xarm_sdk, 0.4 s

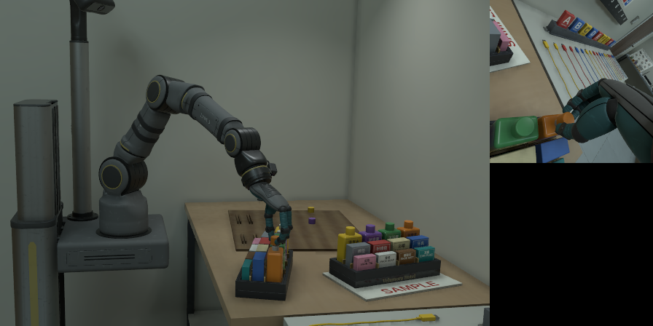R 372 -450 122, 1 0 -100, 44 -90 1, 16, tips 13 25 105, 18 53 105, 3 54 105. Base. Camera 70 -1605 470, 19 97 -16, 98 -19 2
arm.set_servo_cartesian([372.1, -449.5, 122.4, 179.6, -0.2, 25.8])
arm.set_gripper_position(166)
arm.move_thumb(12.8, 25.3, 104.8)
arm.move_index(17.8, 53.4, 105.2)
arm.move_middle(3.2, 53.8, 105.2)
base.move(0.0, 0.0, 0.0)

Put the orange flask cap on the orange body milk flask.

arm.set_servo_cartesian([371.2, -450.9, 117.1, 179.7, -0.2, 25.8])
arm.set_gripper_position(6)
arm.move_thumb(12.9, 28.3, 104.2)
arm.move_index(17.7, 52.5, 104.5)
arm.move_middle(3.3, 52.5, 104.5)
base.move(0.0, 0.1, 0.0)
